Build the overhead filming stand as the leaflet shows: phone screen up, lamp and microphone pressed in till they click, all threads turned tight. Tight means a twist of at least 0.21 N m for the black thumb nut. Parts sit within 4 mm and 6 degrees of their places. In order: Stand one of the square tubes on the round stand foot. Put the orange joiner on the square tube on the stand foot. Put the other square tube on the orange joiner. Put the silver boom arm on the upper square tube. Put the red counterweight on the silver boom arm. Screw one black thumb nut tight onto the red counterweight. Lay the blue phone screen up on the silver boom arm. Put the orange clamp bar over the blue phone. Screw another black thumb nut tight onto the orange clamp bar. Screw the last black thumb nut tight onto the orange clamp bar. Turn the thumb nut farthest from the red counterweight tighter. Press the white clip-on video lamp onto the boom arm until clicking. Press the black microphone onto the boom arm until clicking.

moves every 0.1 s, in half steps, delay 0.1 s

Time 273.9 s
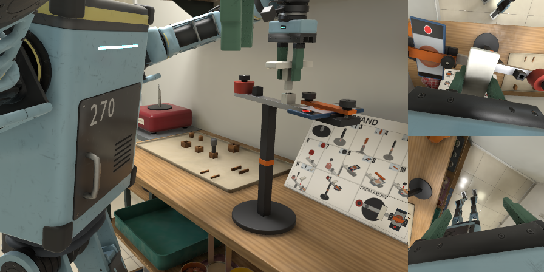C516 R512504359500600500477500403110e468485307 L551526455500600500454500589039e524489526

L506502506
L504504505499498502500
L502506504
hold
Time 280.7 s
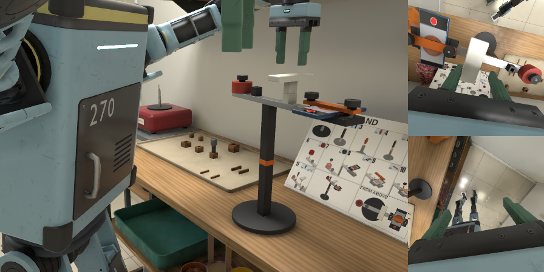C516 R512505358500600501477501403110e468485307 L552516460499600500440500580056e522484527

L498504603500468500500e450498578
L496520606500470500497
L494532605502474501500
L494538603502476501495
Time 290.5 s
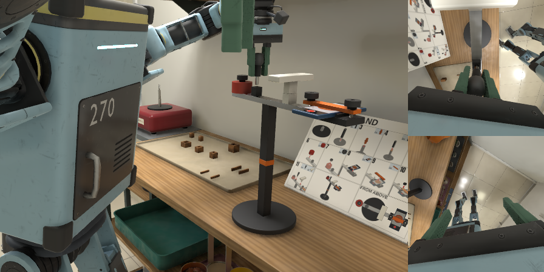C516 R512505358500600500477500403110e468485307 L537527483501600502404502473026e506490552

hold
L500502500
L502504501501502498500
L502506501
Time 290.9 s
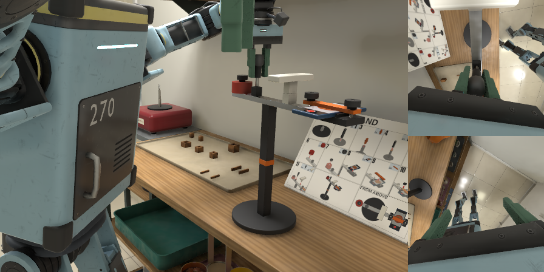C516 R512505358500600500477500403110e468485307 L537527483502600502404502473026e506490552

L500508500
L498510499
L500510500
L500510500
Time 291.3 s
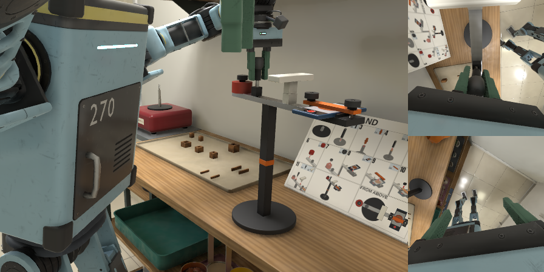C516 R512505358500600500477500403110e468485307 L537529483502600502404503473026e506491552

L500510500
L500510500
L500510500
L500510500
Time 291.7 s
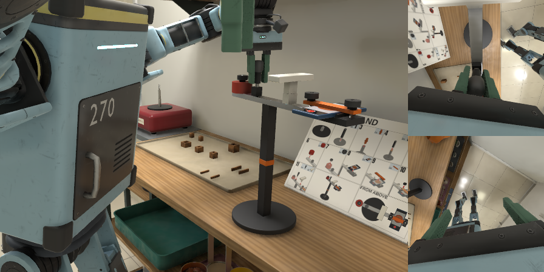C516 R512505358500600500477500403110e468485307 L537531483502600502404503474026e506492552

L500510500
L500510500
L500510500
L500500500
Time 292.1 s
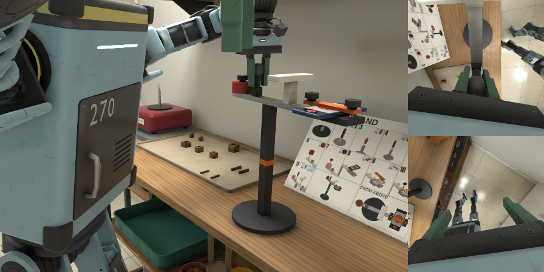C516 R512505358500600500477500403110e468485307 L537533483502600502404503474026e506493553

hold
hold
hold
hold
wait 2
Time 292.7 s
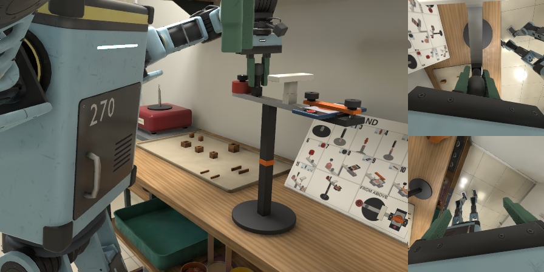C516 R512505358500600500477500403110e468485307 L537533483502600502404503474026e506493553

L502504501
L500508500
L500510500
L501514498
L503518499
L503522499
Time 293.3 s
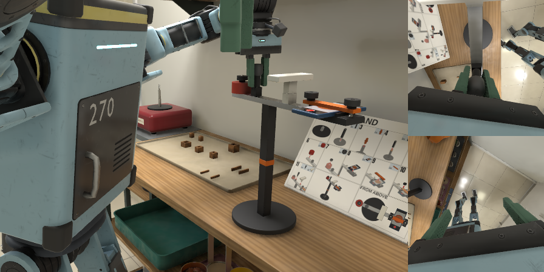C516 R512505358500600500477500403110e468485307 L537533483503600502404503473026e506493553

L503524499
L503528499
R504502500 L504502500500500500500
hold
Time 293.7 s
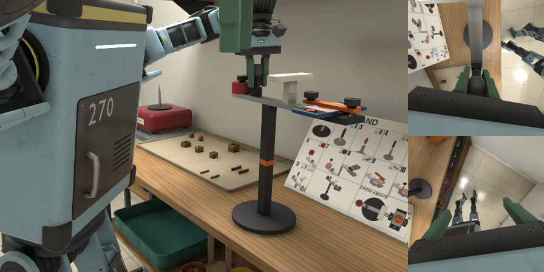C516 R512505358500600500477501403110e468485307 L537534483503600501404503473026e506493553

R503498499 L504502498500500500500
hold
hold
hold
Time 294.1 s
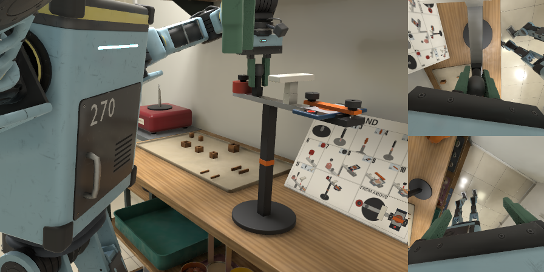C516 R512505358500600500477500403110e468486307 L537533483502600502404502474026e507493553

hold
hold
L500500500
L500498500
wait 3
L500498500500500500518
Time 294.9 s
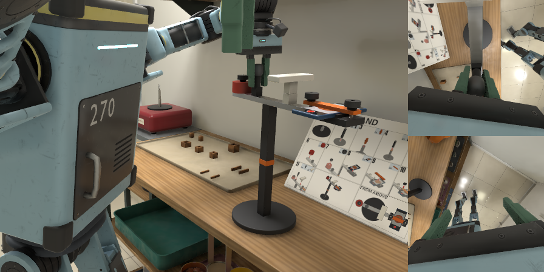C516 R513505358500600500477500403110e468486307 L537533483502600502404502474026e506493553

hold
hold
hold
L500490500
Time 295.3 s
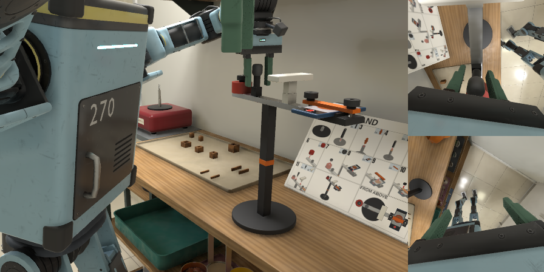C516 R512505358500600500477500403110e468485307 L537533483502600502404502474044e507493553

L500468500
L499454497
L499450497
L498450499
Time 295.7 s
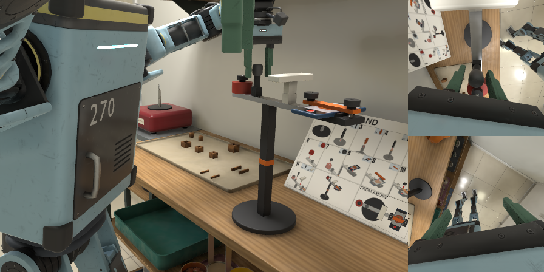C516 R512505358500600500477500403110e468485307 L537526483502600502404503474044e507491552

L500450500
L489456496e499476490
L470462487e495474493
L448470482e495476493
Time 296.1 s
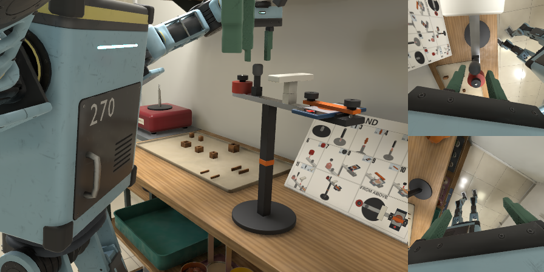C516 R513505358500600500477500403110e468485307 L535516482502600502404503474044e507487550

L432476474e494476494
L422488471
L420498470
L427516474
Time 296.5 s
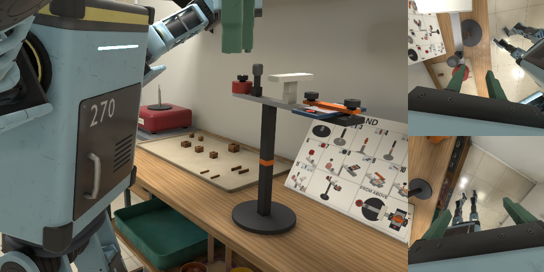C516 R512505358500600500477500403110e468486307 L520511477503600502404503474044e506481549

L439524478
L460522486
L483512493
L497504498
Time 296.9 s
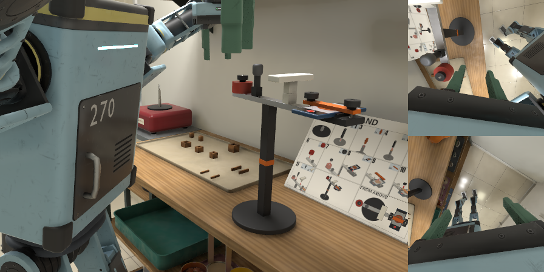C516 R512505358500600500477500403110e468486307 L509515473502600502404503473044e506480547

hold
L500500500
hold
hold
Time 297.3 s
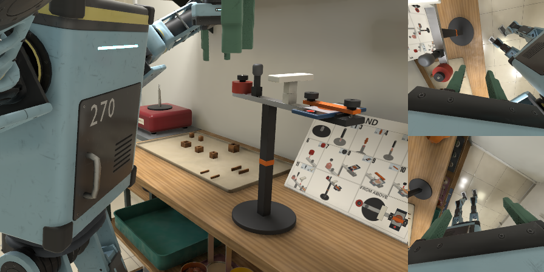C516 R512505358500600500477500403110e468486307 L509516473502600502404502473044e506480547

hold
hold
hold
hold
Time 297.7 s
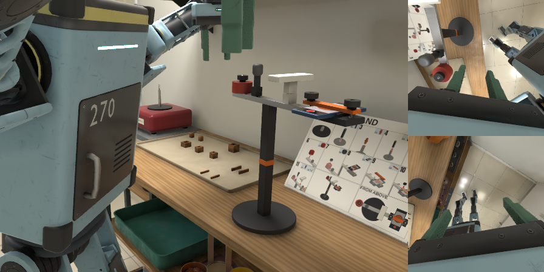C516 R513505358500600500477500403110e468486307 L509516473502600502404502473044e506480547

done
